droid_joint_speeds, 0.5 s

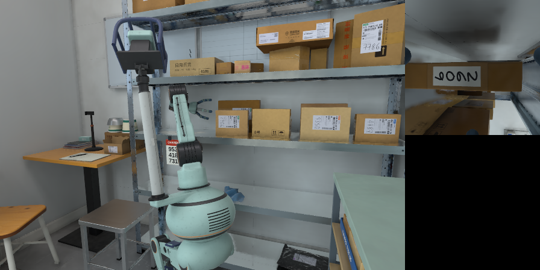R joints 22 18 77 106 -91 -37, 397 -409 1077, -46 -87 -16, -57 15 81, 141, tips 0 -79 147, 68 39 147, -68 39 147. Torso joints 49. Base. Camera -1088 603 1169, 83 -53 -15, -54 -84 -2

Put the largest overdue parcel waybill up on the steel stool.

[0.04, 0.04, -0.08, 0.03, -0.04, 0.09, 0.00, 0.000, 0.000, 0.000, 0.000, 0.000, 0.000, 0.000, 0.000, 0.000, 0.000, 0.000, -0.001, 0.000]
